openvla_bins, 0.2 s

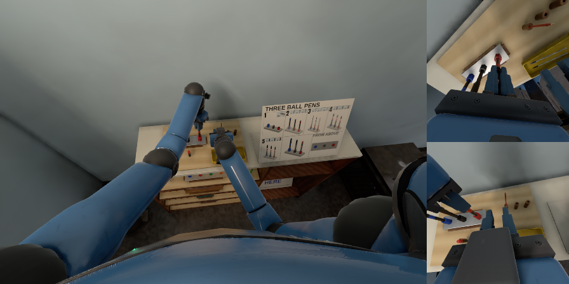R 24 -46 861, -9 -35 93, 99 -10 6, 22. L -72 -73 892, 0 53 85, 75 56 -35, 8. Base. Camera 859, 0 -52 -85

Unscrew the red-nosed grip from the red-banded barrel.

128 128 128 128 128 128 60 128 128 128 129 115 106 63 128 128 128
